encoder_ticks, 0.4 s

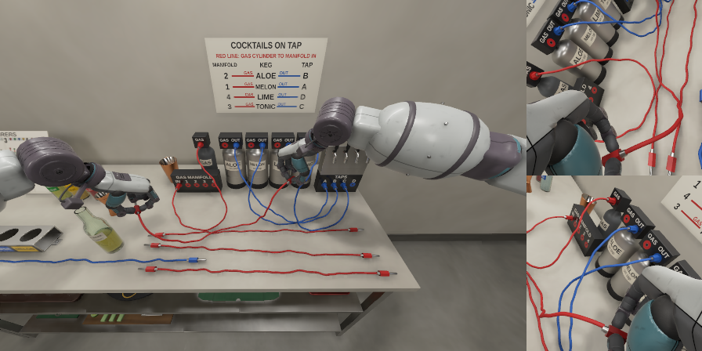R joints 107 50 -82 118 70 -70 34, 658 -98 225, -5 -9 -99, 81 58 -9, 0, tips 24 42 134, 27 71 136, 9 55 83. L joints 99 85 -81 123 78 -60 -6, 579 409 168, 3 27 -96, -73 66 17, 0, tips 25 -42 133, 31 -71 136, 9 -55 82. Torso joints 489. Base. Head 0 38. Camera 196 0 608, 79 0 -61, 0 -100 0
3270,2619,1116,3394,2849,1252,2438,0,24,42,134,27,71,136,9,55,83,3173,3012,1131,3447,2931,1370,1975,0,25,-42,133,31,-71,136,9,-55,82,489,0,0,2048,2047,2480

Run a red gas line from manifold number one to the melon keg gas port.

3291,2461,1142,3178,3048,1259,2052,0,26,56,127,30,56,127,9,55,82,3197,2931,1146,3357,3109,1290,1673,0,27,-58,125,31,-54,126,9,-56,81,489,0,0,2048,2048,2480
